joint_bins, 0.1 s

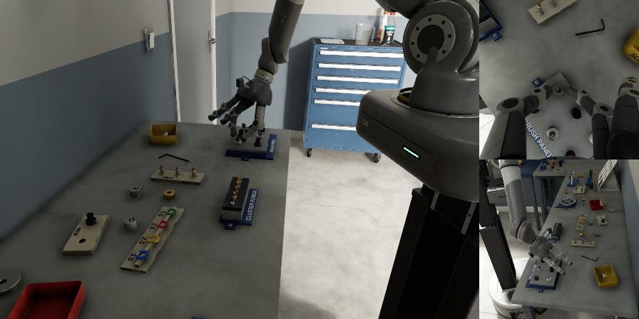R joints 73 55 -10 91 30 63 -71, 284 -527 70, 44 21 -87, 49 -87 4, 24, tips 0 -24 176, 30 117 163, 0 23 178, -30 119 162. Torso joints 884. Camera 508 483 483, -19 -88 -44, -98 21 2

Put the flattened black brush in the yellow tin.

127 123 124 131 130 128 137 56 128 128 128 128 128 128 128 128 128 128 128 128 128
